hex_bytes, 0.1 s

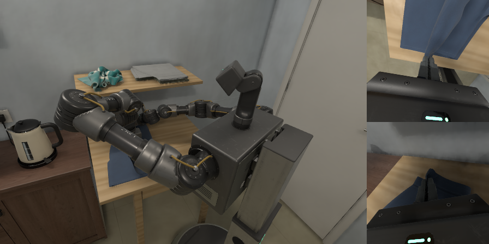R -291 724 1108, -73 48 49, 55 0 83, 4. L -210 660 724, 0 100 0, 90 0 44, 3. Base. Camera 1623, 4 54 84, 100 -7 0

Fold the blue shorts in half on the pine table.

7D97D38387F87F7808FB47FA7A487E800800800FB5800800800
